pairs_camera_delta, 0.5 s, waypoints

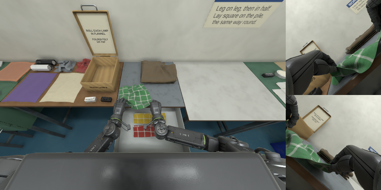R 57 57 638, -8 -20 98, -8 -98 -21, 0, tips 11 34 106, 18 42 105, 2 40 107, -11 38 102, -24 40 92. L -122 62 641, 9 -18 98, -8 98 19, 1, tips 13 -47 102, 18 -59 105, 4 -62 105, -10 -57 102, -23 -59 92. Base. Head 0 56. Camera 1388, 0 -56 -83

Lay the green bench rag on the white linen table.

R: position x=+11 y=-12 z=-9 rotation rx=-3.2 ry=+0.6 rz=+0.6 thumb thumb_x=+3 thumb_y=+21 thumb_z=-7 index index_x=-1 index_y=-11 index_z=-4 middle middle_x=+2 middle_y=-7 middle_z=-4 ring ring_x=+0 ring_y=-1 ring_z=+0 little little_x=+0 little_y=+0 little_z=+0 | L: position x=+3 y=-11 z=-10 rotation rx=-2.8 ry=-0.8 rz=+0.2 grip=-1 thumb thumb_x=+0 thumb_y=-1 thumb_z=+0 index index_x=+0 index_y=+1 index_z=+0 middle middle_x=+0 middle_y=+0 middle_z=+0 ring ring_x=+0 ring_y=+0 ring_z=+0 little little_x=+0 little_y=+0 little_z=+0 | base forward=+0 left=+0 turn_left=+0.0 | head pan=-0.2 tilt=+0.0
